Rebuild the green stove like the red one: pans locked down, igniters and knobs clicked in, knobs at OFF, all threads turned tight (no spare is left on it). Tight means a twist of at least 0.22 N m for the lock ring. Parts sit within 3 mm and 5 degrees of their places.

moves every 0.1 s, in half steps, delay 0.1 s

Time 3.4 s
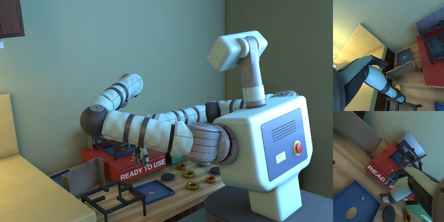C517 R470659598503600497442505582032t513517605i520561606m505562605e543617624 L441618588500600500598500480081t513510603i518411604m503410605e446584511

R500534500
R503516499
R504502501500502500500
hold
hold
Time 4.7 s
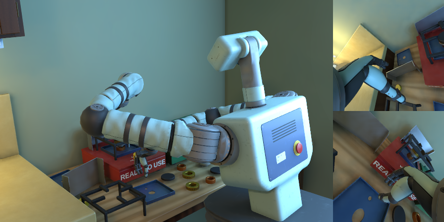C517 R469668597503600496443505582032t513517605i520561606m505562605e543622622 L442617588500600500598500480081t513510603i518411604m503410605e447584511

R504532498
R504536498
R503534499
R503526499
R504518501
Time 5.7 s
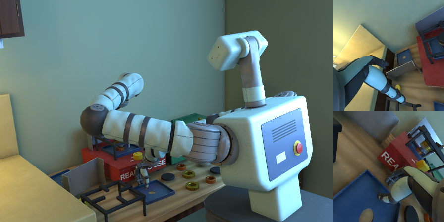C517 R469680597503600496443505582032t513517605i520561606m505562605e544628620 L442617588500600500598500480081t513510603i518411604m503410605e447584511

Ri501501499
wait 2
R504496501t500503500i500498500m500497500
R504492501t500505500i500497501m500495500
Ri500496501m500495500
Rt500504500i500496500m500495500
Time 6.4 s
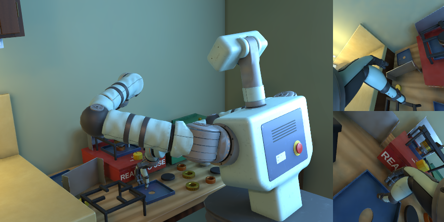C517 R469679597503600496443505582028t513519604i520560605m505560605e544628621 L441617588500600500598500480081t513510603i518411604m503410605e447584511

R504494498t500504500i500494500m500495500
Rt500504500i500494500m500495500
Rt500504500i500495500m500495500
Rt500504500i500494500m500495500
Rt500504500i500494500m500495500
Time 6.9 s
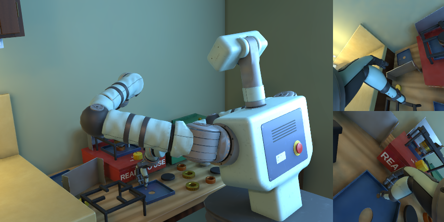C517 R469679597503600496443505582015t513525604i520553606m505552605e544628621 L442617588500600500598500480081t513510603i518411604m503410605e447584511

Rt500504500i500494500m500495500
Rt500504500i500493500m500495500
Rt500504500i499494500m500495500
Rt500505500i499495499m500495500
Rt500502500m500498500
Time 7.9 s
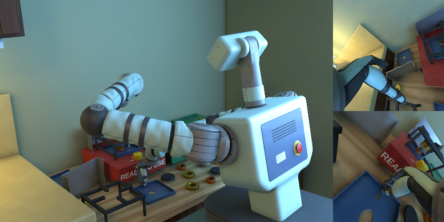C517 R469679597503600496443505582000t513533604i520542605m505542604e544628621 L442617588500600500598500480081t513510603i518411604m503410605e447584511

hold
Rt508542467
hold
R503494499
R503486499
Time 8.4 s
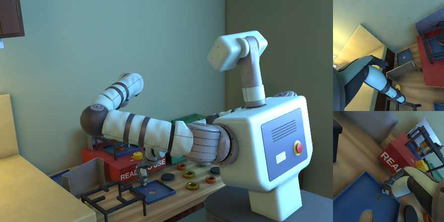C517 R469679597503600496443505582000t513533604i520542606m506542605e544628621 L442617588500600500598500480081t513510603i518411604m503410605e447584511

R504476501
R503460502
R505446503
R512428508
R516410516
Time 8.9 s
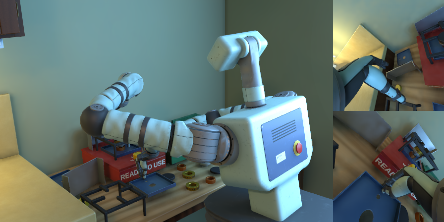C517 R470669598503600496443505582000t513533604i520542606m506542605e544624622 L442617588500600500598500480081t513510603i518411604m503410605e447584511

R525402524
R532400531498500499500
R540404541
R547410549
R552416555
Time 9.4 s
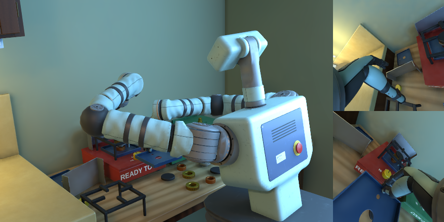C517 R478644606502600496442505582000t513533604i520542606m506542605e548611633 L442617588500600500598500480081t513510603i518411604m503410605e447584511

R556422560
R560430565
R564438570e567474548
R566444574e572484544
R567450575e576486542
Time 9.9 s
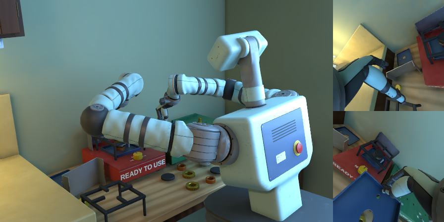C517 R493625624502600496442505582000t513533604i520542606m506542605e564598647 L442617588500600500598500480081t513510603i518411604m503410605e447584511

R571458577e579492537
R571466577e578502531
R565474568
R555486557
R540494541
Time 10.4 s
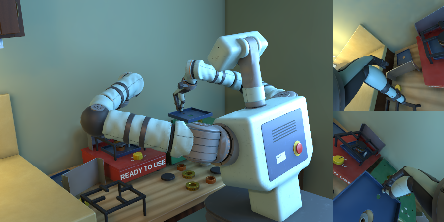C517 R511617643503600495442505581000t513533604i520542606m506542605e586596656 L442617588500600500598500480081t513510603i518411604m503410605e446584511

R524500526
R511500512
hold
hold
R502496497
B501499500
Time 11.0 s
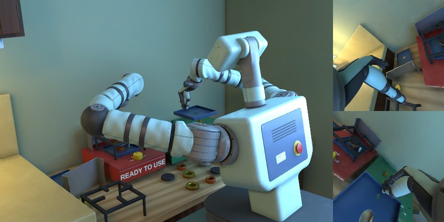C517 R516617649503600495442505582000t513533604i520542606m506542605e593598658 L442617588500600500598500480081t513510603i518411604m503410605e446584511

B507494497
B518484492
B529474488
L503502517 B534468485
B534468485
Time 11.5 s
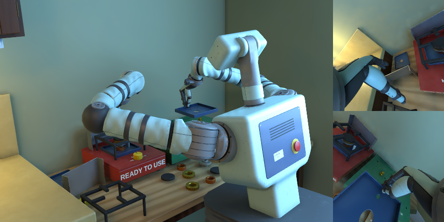C517 R518616658503600496444505583000t513533604i520542606m506542605e596598667 L443617599500600501598500478081t513510603i518411604m503410605e446584525

L505494496500500500500 B529474487
B519483491
hold
hold
hold
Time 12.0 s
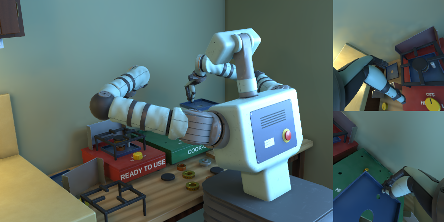C517 R524617681503600495448506585000t513533604i520542606m506543605e601597684 L446617625500600500597500474081t513510603i518411604m503410605e446584546

hold
hold
hold
hold
hold
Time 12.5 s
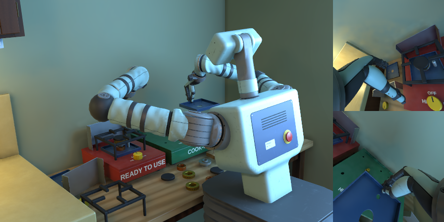C517 R523617680503600495448506585000t513533604i520542606m506542605e601598683 L446617624500600500597500474081t513510603i518411604m503410605e446584546

hold
hold
hold
R502496501 L502496501
R503494499e495504504 L503494499e498508506
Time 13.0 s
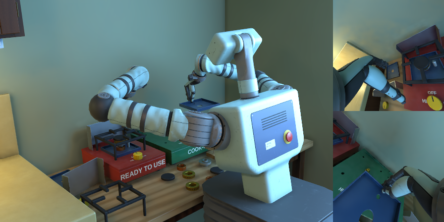C517 R523617679503600495448505585000t513533604i520542606m506542605e601598683 L446617623500600500597500474081t513510603i518411604m503410605e446584546

R502492497e493506507 L502494497e497512505
Re490508508 L502494497e495516507
Re490508508 Le495516507
Re490510508 L502494497e494520508
Re490510508 Le496520509
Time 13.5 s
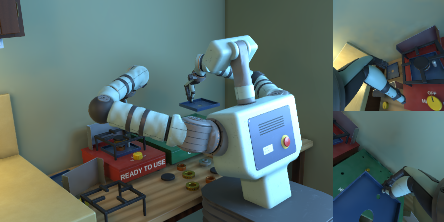C517 R523617679503600495448505585000t513533604i520542606m506542605e600599685 L446617623500600500597500474081t513510603i518411604m503410605e445587547

Re490510508 Le496518509
Re490512508 Le495522511
R502494497e490512508 Le497522512
Re488514507 L501496498e497522512
R501496498e488516507 L501498498e497524512
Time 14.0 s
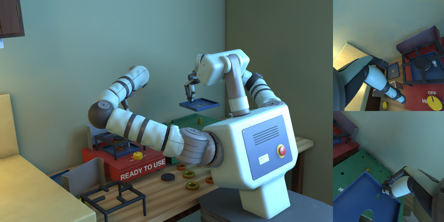C517 R523617679503600495448505585000t513533604i520542606m506542605e598601687 L446617623500600500597500474081t513510603i518411604m503410605e444592548

R501496498e489512505 Le498518511
Rm497479485e492512504 L502498497e497516508
L502496497
hold
hold
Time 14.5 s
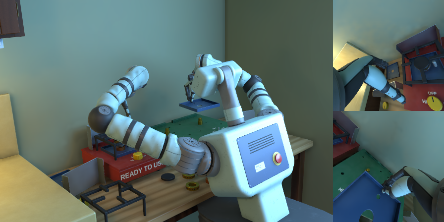C517 R523617679503600495448505585000t513534604i521542606m505543605e597603688 L446617623500600500597500474081t513510603i518411604m503410605e443595550

hold
hold
hold
R503492502500504500500
R506488509500506500500
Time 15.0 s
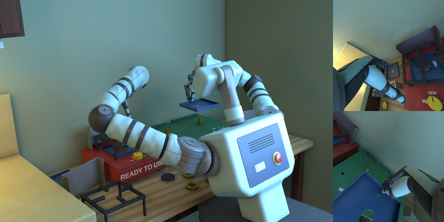C517 R523617679503600495448505585000t513534604i521542606m505543605e597603688 L446617623500600500597500474081t513510603i518411604m503410605e443595550

R509486518500512500500e511486495
R514488533500518500500
R519492554500528500500
R527496574500538500500
R536504592500550500500
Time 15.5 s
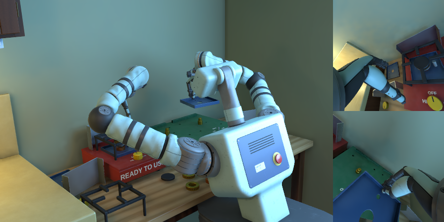C517 R526614687502600495462505592000t513534604i521542606m505543605e601599686 L446617623500600500597500474081t513510603i518411604m503410605e443595550

R543510607500560500500
R547518612500564500500
R548528610501566498500e501496498
R547538605503568499500e491496499
R546546596503568499500
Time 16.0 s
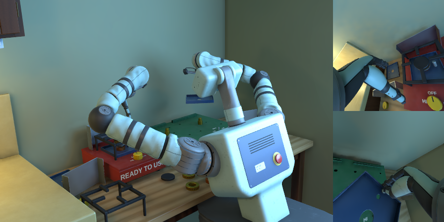C517 R538619716499600493516507598000t513534604i521542606m505543605e605598686 L446617623500600500597500474081t513510603i518411604m503410605e443595550

R544562585503568499500
R539574570503564499500e472514505
R531578547503552499500e474518506
R524570526502540501500e479526510
R514552507500526500500
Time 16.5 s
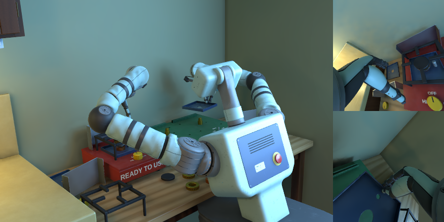C517 R548638738496600496569505572000t513534604i520542606m505543605e600600687 L446617623500600500597500474081t513510603i518411604m503410605e443595550

R507532497500516500500
R503514495i491476486
hold
hold
hold
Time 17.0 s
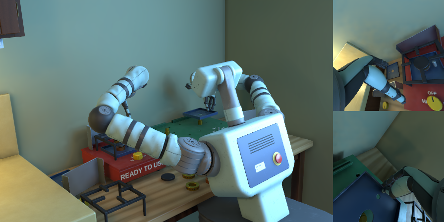C517 R551647739496600497578505562000t513533604i521542606m505543605e599603688 L446617623500600500597500474081t513510603i518411604m503410605e443595550

hold
R498496496
hold
hold
hold
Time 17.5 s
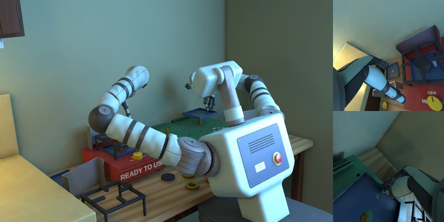C517 R550647739496600497578505562000t513533604i521542606m505543605e599603688 L446617623500600500597500474081t513510603i518411604m503410605e443595550

R503504492502500504500
R503510488505502506500
R504510491
R503510495
R499510497
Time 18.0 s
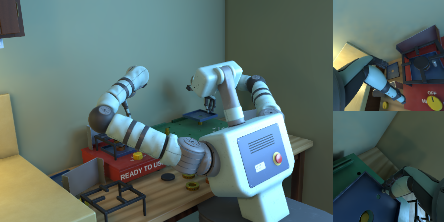C517 R550649738493600499579506561000t513533604i521542606m505543605e601604688 L446617623500600500597500474081t513510603i518411604m503410605e443595550

R499508497
R502510497
R502516497
R501518498
R501518498
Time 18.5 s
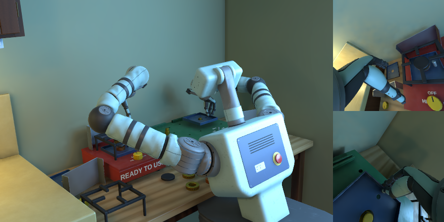C517 R550654738493600499579506561000t513533604i521542606m505543605e602606689 L446617623500600500597500474081t513510603i518411604m503410605e443595550

R501516496
R501516496
R501512498
R501506498
hold
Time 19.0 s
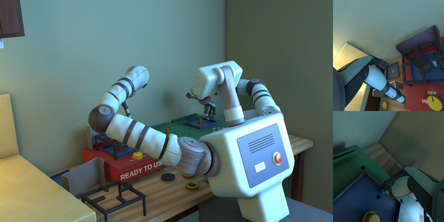C517 R550659738494600499579506561000t513533604i521542606m505543605e602608689 L446617623500600500597500474081t513510603i518411604m503410605e443595550

hold
hold
hold
hold
Li501500500m501500500
Li502500500
Lm502500500
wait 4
R501498498t505536477i493482490m498484489 L491490496500496500500t500498501i500505501m500503500
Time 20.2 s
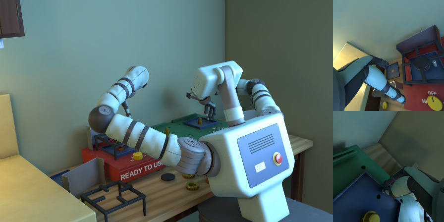C517 R550659738493600499579506561000t513533604i521542606m505543605e602608689 L446617623500600500597500474081t513510603i520411604m506410605e443595550

R501496498t501514495i498494498m499494497 L477484491500488500500t500492501i500511501m500508500e506486495
Rt500499500i500501500m500501500 L454488486500480500500t500488501i500514501m500512500e508482488
R502492497t500499500m500501500 L436496481500476500500t500488501i500512500m500512500e502494487
R501480496t500499499i500502500m500502499 L422506476501470498500i500511500m500512500
R499464497500498500500t500499499i500504501m500502500 L413512475501466498500t500495499i500511500m500512500
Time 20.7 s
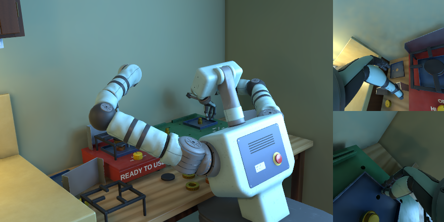C517 R550659738493600499579506561000t513530605i521542606m505544605e602608689 L436616621501600500599499487064t513500605i520425606m505422605e445593547

R499442494501492498500t500496499i500508500m500505500 L412518474500466500500t500497498i500510500m500512500
R498424489501484498500t500493500i500512499m500508501 L413526472500466500500t500493499i500505500m500505500
R493416478501474498500t500495501i500514500 L414530473500466500500t500490500i500503500m500505500
R488414468501468498500t500498501i500507500 L416536474500466500500t500499500m500501500
R482422459501466498500i500501500m500502500 L418542475500466500500t501488498i500508498m500508498
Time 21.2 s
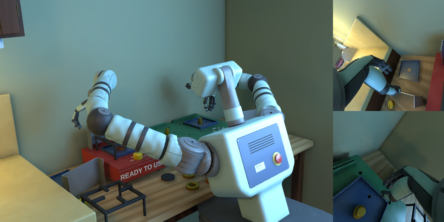C517 R549643736494600499571505571015t512524604i520553605m505551605e603602687 L411622614503600500598497520041t513490605i520437606m505435605e443597546

R479432452501466498500t500501500 L419548476500466500500t500499500i500501500m500502500
R477442448499466497500 L423556479502466501500t500495500
R477450445499466497500 L429562480502466501500t501485497i499505499m500506498
R475456442501466498500 L435568482500468500500t500498500i500499500m500499500
R474462439501468498500 L441574484502470501500
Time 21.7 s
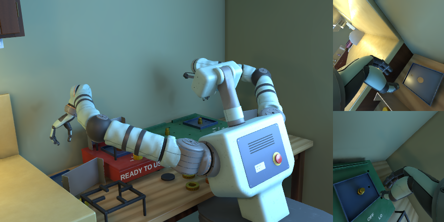C517 R543625723497600498543503590016t512525604i520554605m505553605e606594684 L389637609504600502586496551029t513482604i519440605m505440605e440605552

R474468439501468498500e491496499 L451582486502470501500e496560545
R474472439501466498500 L463588487502472501500
R472478438499466497500 L477582491500478500500
R473482436498466499500 L489568495500484500500
R478488444500470500500 L498550496501488503500
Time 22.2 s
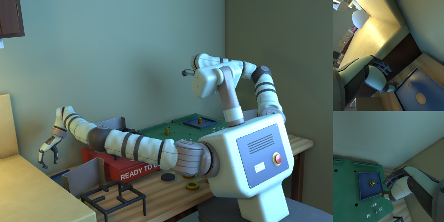C517 R535618706500600500513501599016t512525604i520554605m505553605e606591682 L376659605504600503570495572031t513483604i520439605m505438605e439618563

R483494454500476500500 L502532497501492503500
R488502468500482500500 L504514498
R493506478500488500500
R498504489 L504496498500500500500
L504496498
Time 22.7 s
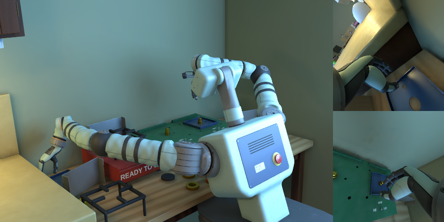C517 R530617695500600500491500600016t512525604i520554605m505553605e604591682 L375668605503600504565495576031t513483604i520439605m505438605e439622565

hold
hold
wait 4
R503498499 L505496496
hold
hold
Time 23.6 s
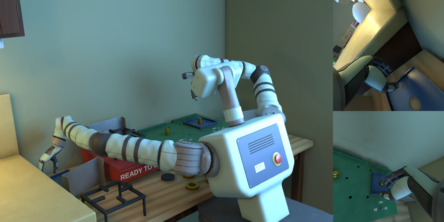C517 R530618695500600500491500600016t512525604i520554605m505553605e604591683 L375668605503600504565495576031t513483604i520439605m505438605e439622565

hold
L505512496t500496500i500505500m500504500
L507528497502502501500
L505534496t500496500i500505500m500504500
L505534496t500496500i500505500m500504500
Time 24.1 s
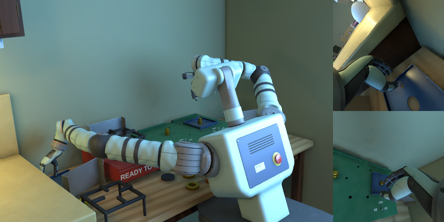C517 R530618695500600500491500600016t512525604i520554605m505553605e604592683 L375673605503600504566495575025t513480604i520443605m505442605e439624563

L504528498i500505500m500504500
L504518498t499496500i500505500m500504500
L504506501t499496500i500505500m500504500
Lt500496500i500505500m500504500
L504496498t500496500i500505500m500505500
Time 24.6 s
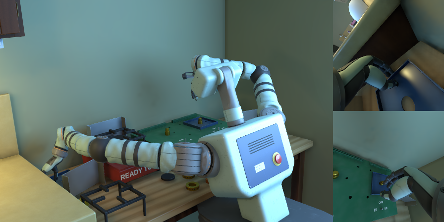C517 R530618695500600500491500600016t512525604i520554605m505553605e604592683 L375679605503600504566495575013t513474604i520450606m505447605e439627563

Lt500496500i500499500m500505500
Lt500496500i500498500m500505500
Lt500496500m500505500
Lt500496500m500505500
Lt500496500m500499500
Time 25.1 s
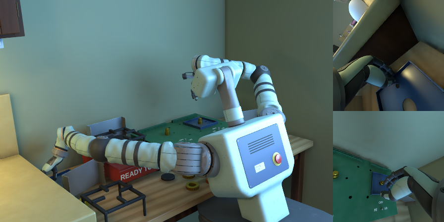C517 R530618695500600500491500600016t512525604i520554605m505553605e604592683 L375679605503600504566495575004t513469604i520450606m505454605e439627563

Lt500498500i500501500m500501500
Lt502482492i498510496m499509495
Lt505466479i497519491m498518489
Lt508458466i496523487m497524483
Lt508460468
Lt507461469
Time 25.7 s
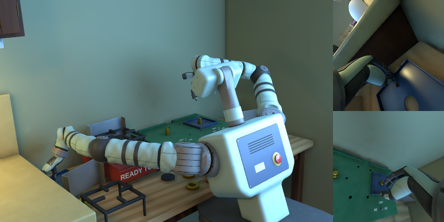C517 R530618695500600500491500600016t512525604i520554605m505553605e604592683 L375679605503600504566495575000t513464603i516454604m505456605e439627563

hold
hold
R501490488500498500500 L504488498
R499482477500494500500 L504476498500502500500
R495480458500490500500 L504460498501506498500
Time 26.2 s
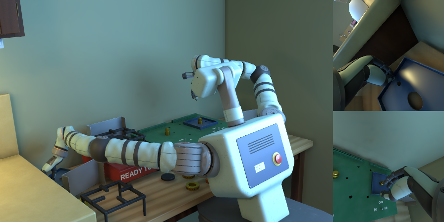C517 R530617694500600500490500600016t512525604i520554605m505553605e604591682 L375678605503600504566495575000t516464603i519454604m505457604e439627563

R490484440500488500500 L506446499501508498500
R486486428500486500500 L509430497500512500500t504462469m498521485
R485488419500484500500e472484491 L514416497500514500500
R485492415500484500500e465486491 L525408495500518500500
R485496419500484500500e467482487 L536404493500520500500
